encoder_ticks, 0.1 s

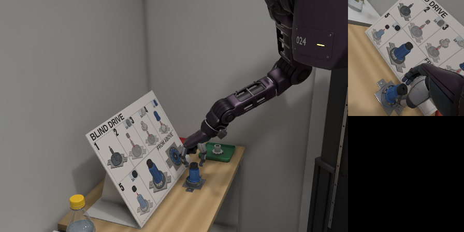R joints -38 23 10 103 3 -37 39, 242 -349 76, 0 2 -100, 88 -48 -1, 33, tips 13 17 105, 20 62 105, 5 63 106, -8 34 55, -17 33 50. Torso joints 903. Base. Camera 728 666 674, -36 -86 -36, -92 39 -2
1620,2307,2164,3226,2084,1630,2493,33,13,17,105,20,62,105,5,63,106,-8,34,55,-17,33,50,903,0,0,2048

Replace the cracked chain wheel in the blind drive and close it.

1700,2137,2228,3246,1874,1447,2682,33,12,17,105,20,62,105,5,63,106,-8,34,55,-17,33,50,903,0,0,2048
